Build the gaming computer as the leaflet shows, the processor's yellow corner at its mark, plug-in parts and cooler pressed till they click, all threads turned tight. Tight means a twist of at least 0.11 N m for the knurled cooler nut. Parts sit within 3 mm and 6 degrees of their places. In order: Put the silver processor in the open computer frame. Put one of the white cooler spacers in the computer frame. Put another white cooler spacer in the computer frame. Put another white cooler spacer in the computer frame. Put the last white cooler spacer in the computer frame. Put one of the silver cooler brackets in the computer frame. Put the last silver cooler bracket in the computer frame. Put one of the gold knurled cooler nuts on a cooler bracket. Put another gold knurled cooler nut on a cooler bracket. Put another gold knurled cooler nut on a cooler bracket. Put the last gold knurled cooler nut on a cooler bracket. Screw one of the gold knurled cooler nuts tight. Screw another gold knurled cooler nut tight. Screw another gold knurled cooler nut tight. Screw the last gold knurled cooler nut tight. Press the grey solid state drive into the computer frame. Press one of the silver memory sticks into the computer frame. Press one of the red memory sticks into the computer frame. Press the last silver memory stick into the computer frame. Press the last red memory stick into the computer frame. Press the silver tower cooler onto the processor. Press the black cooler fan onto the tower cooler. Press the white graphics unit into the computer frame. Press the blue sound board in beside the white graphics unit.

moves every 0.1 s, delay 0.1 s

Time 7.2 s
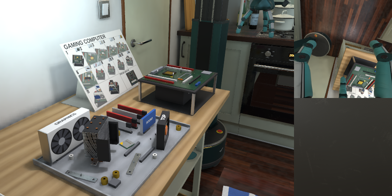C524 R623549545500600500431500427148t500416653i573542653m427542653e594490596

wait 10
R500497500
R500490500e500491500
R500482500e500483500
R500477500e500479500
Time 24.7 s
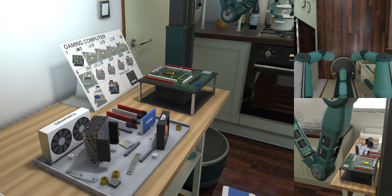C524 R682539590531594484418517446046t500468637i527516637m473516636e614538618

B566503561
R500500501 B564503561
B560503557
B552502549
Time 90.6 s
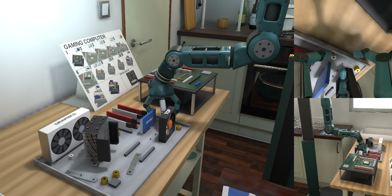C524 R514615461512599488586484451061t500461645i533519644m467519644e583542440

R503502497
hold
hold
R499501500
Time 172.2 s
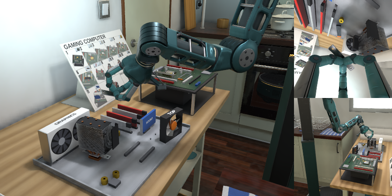C524 R472577434434573518449475418000t500492636i507504637m494504636e561546430

R511501524480523510500
R510501524479522510500
R510500523479522509500
R511500523478522508500
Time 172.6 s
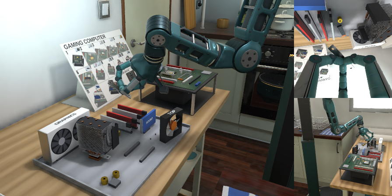C524 R477577444430569519433446450000t500492636i507504637m494504636e566548435

R511500522478521508500
R510501522478521508500
R510501522477522507500
R511500522477522506500
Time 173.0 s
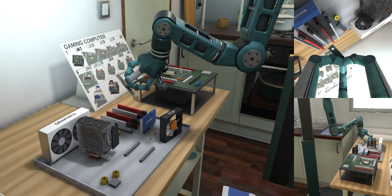C524 R481577453428567520431428492000t500492636i507504637m494504636e572549439

R511500522477521505500
R512500522477521505500
R512500522477522504500
R512500522477522503500
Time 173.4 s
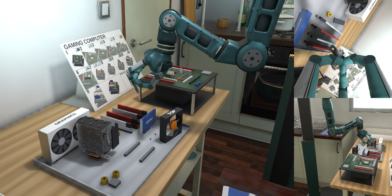C524 R486577462429568520442428538000t500492636i507504637m494504636e576549441

R511500522477522503500
R512500522478522502500
R513499522478523501500
R513499522478523501500
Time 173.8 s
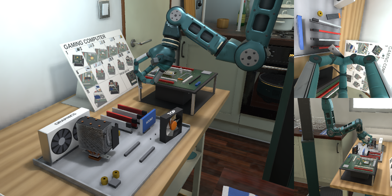C524 R491577472433572519463445575000t500492636i507504637m494504636e577549443

R513499523478524500500t500506495i491495492m508496494
R513499523479524499500t500507495i489494491m509495493
R513498523479524499500i491495492m508496494
R513499523480524498500
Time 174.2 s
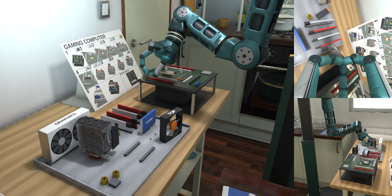C524 R497577481440578518493473596000t500492636i507504637m494504636e577549445

R513498524481525498500
R513498524481526497500
R514498524482526496500
R514499525483526496500
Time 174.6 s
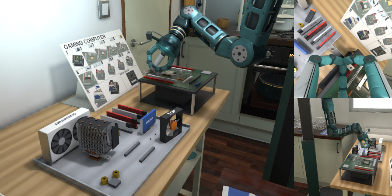C524 R503576491448584515528501596000t500492636i507504637m493504636e576549449

R514499526483527495500
R514498526484527495500
R515498527485527494500
R515499528486528493500
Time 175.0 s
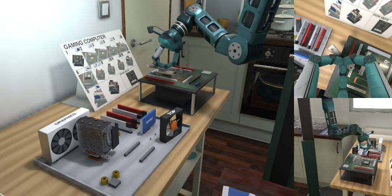C524 R510576502460591511563519575000t500492636i507504637m493504636e576548454

R515500530486528493500
R516501531487529492500
R517500532489529491500
R517501534491529490500i490495492
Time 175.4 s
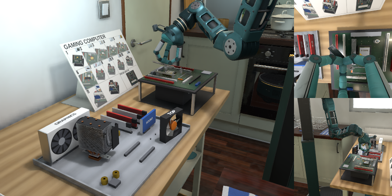C524 R517576514473596506589522539000t500492636i507504637m493504636e574546460

R517502536492529490500t500508495i489494491m509495493
R519504539494528488500t500509494i488493490m511494492
R519506539495527486500i487493489m511494491
R515514531497521488500
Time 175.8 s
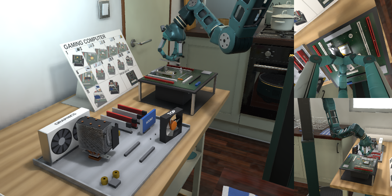C524 R525578530491600502600509497000t500492636i507504637m494504636e572543469

R509519520499515493500t500509493
R505515509500508496500
hold
R500500500t500508494i488494490m510495492
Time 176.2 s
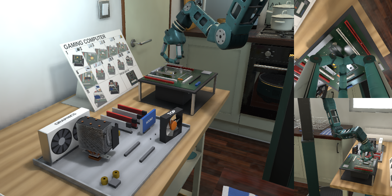C524 R529584537501600499598499478000t500492636i507504637m494504636e570541474

Rt500507495i490495492m508496493
R500501500500499500500i490495492
R500504500500498500500i490495492m508496494
R499507500499497499500i490495492
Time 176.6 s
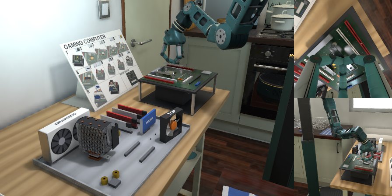C524 R529584537501600499598499479000t500492636i507504637m493504636e570541474

R499508500
R500507500
hold
hold
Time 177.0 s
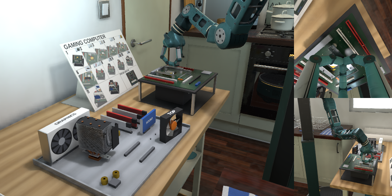C524 R529587537502600499598498481000t500492636i507504637m493504636e570541474

hold
R500504500
R500507500
hold
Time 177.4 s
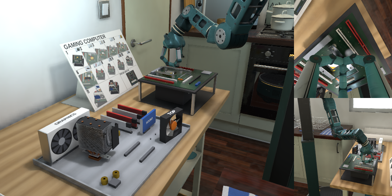C524 R529589537502600499598498481000t500492636i507504637m493504636e570541474

R500502499
hold
Rm508495493
R500501500t500506496i492495494m507496495
Rt500502499i497498498m503499498
Rt500499500i501500500m499500500
Rt500498500i502501500m499501500
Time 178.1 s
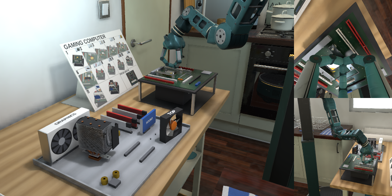C524 R529589537502600499598498481000t500492636i507504637m493504636e570541474

Rt500493500i506504500m494503500
Ri506503499
hold
Rt500498500
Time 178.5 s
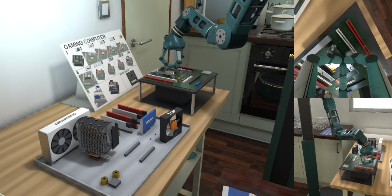C524 R529589537502600499598498481009t500487636i511506637m489506636e570541474

hold
hold
R500499500
R500495500
R500491500
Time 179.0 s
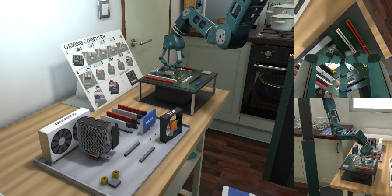C524 R529589537502600499598498481014t500485636i513508636m487507636e570541474

R500492500
hold
hold
hold
R497492491500498500500t500495500i505503500m495503500
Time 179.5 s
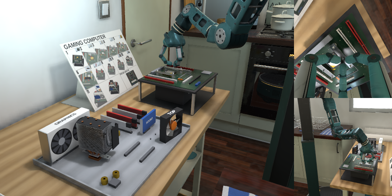C524 R529587537502600499598498481014t500485636i513508636m487507636e570541474

R493484479500496500500t500494500m494503500
R487487462500493500500
R482495447500491500500
R479499439500489500500
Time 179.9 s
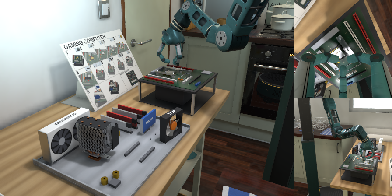C524 R526582529502600499599498487024t500479636i518510636m483510636e570542470

R479499439500487500500
R479499440499485500500
R480500441499484500500
R480500441499483500500
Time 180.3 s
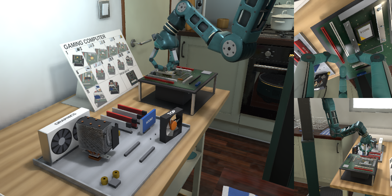C524 R517582504502600500600498505026t500479636i518511636m482511636e571547456

R479500440499481501500
R479499440499480501500
R479499440499480500500
R479499441499479500500
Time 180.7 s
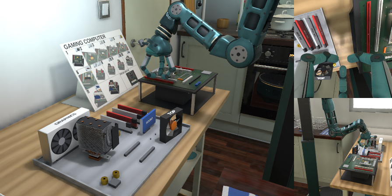C524 R508582479502600501595498531026t500479636i518511636m482511636e573548448

R479500440499478500500
R479500441499478500500
R479499440499478500500
R478499440499478501500
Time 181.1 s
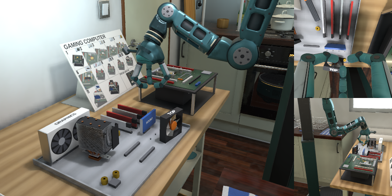C524 R499581454502600502581497559026t500479636i518511636m482511636e570548444

R478499440499478501500
R478499440499478500500
R478499440499479500500
R478499440499480500500
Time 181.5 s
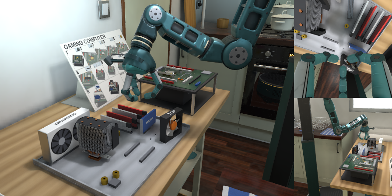C524 R491581429502600502558497581026t500479636i518511636m482511636e562546440

R478499440499480500500
R478499440499481500500
R479502441499482500500
R480513445498483500500
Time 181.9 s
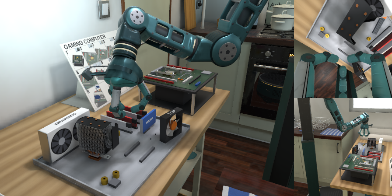C524 R482581404502600503533497594026t500479636i518511636m482511636e548541432

R484528454498484501500
R491544474498487501500
R498553493498489501500
R502550505498492501500
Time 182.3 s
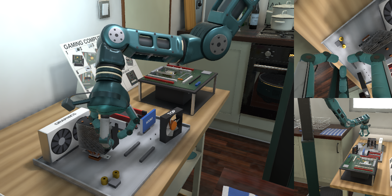C524 R475592385502600502510498599026t500479636i518511636m482511636e539535423

R503539509498495502500
R501521507
hold
hold
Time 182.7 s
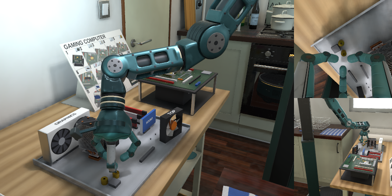C524 R476608387500600500502500600026t500479636i518511636m482511636e538534424

hold
R500512501
R500523501
R500523501
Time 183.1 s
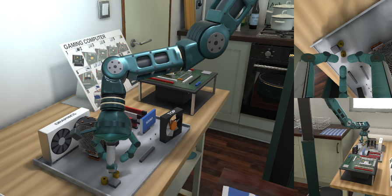C524 R476609387500600500502500600026t500479636i518511636m482511636e537534424

R499516500500499500500
R500508500
hold
hold
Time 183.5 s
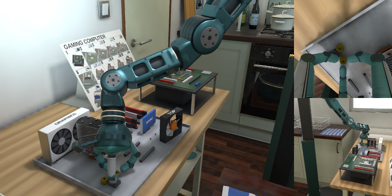C524 R476617387500600500502500600026t500479636i518511636m482511636e533531423

hold
Rt500506500i496498500m504498500
hold
Rt500505500i496497500m504498500
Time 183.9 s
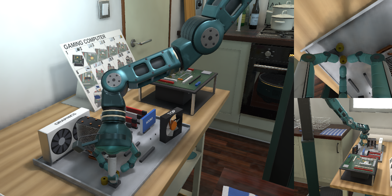C524 R476617388500600500502500600024t500480636i518510636m482510636e533531423

Rt500504500i496497500m504498500
R500500500t500504500i496497500m504498500
Rt500504500i496497500m504498500
Rt500500499i499499499m501499499
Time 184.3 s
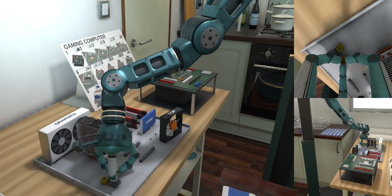C524 R476617387500600500502500600013t500486637i513508637m487508637e533531423

Rt500502497i496497496m504498496
Ri495497496m505497496
hold
hold
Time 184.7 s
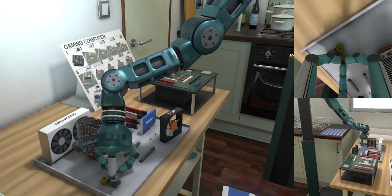C524 R476617387500600500502500600012t500486636i513507636m487507636e533531423

R500491500t500503498i495497496
R499479499500501500500t500504498i494496496m506496496
R496462496501502500500
R492447493502503501500
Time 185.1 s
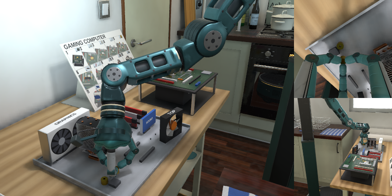C524 R476611387500600500502500600012t500486636i513507636m487507636e536533424

R491439494502504501500t500505497i493496495m507496495
R493439502502506500500i492495494m508495494
R498446520502507500500t500506496
R503457539502507501500
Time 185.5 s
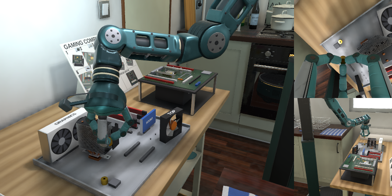C524 R473586387498600503509497600012t500486636i512507636m487507636e538534423

R508476554502508501500
R509489562502509501500
R508498565502509501500
R507501565501509502500
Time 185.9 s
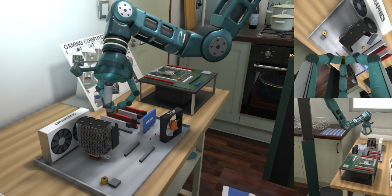C524 R476577409496600505521496598012t500486636i512507636m487507636e543538431

R507502565501510502500
R507501564502510502500
R507500565502510502500
R508499565502510502500
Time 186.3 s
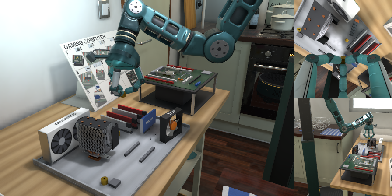C524 R479577436494600507535495594012t500486636i512507636m487507636e549542441

R509499564501510503500
R509499564501510503500
R508499564502510502500
R507500564502510502500
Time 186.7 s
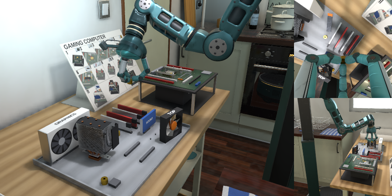C524 R483577463491599509548496588012t500486636i512507636m487507636e554543450

R507502563501509503500
R508503564501509503500t500505497i493495495m507495495
R512503563501508502500t500504497i494496495m506496495
R515503562500507501500m506496495
